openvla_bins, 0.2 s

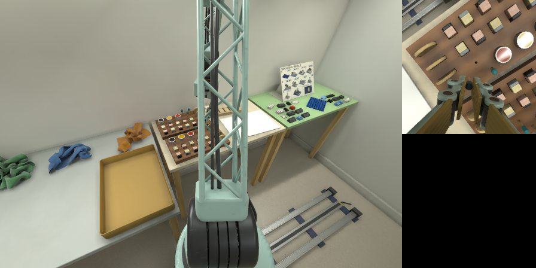R 28 -100 996, 0 72 69, -96 -20 20, 12. Base. Camera 738, 0 -74 -67

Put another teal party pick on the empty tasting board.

116 148 130 128 128 128 15 128 128 128
